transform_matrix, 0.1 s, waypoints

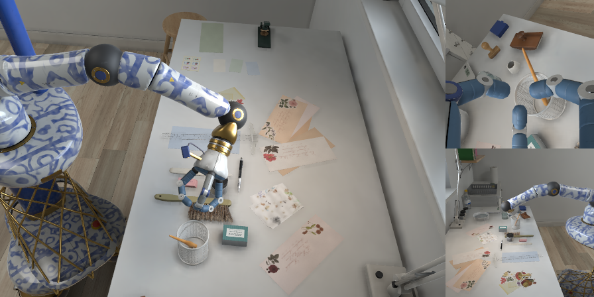R 598 250 168, 37 -79 -49, -52 25 -81, 26, tips 0 -21 133, 18 10 132, -18 11 132. Camera 973 -37 939, -47 46 -75, 66 75 5
matrix: -0.765 -0.525 0.373 0.598 -0.559 0.254 -0.789 0.250 0.319 -0.812 -0.488 0.168; gripper: 0.026; thumb: 0.000 -0.021 0.133; index: 0.018 0.010 0.132; middle: -0.018 0.011 0.132

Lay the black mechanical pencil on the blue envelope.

matrix: -0.613 -0.708 0.351 0.577 -0.744 0.368 -0.557 0.319 0.265 -0.603 -0.753 0.146; thumb: 0.000 -0.021 0.132; index: 0.018 0.011 0.132
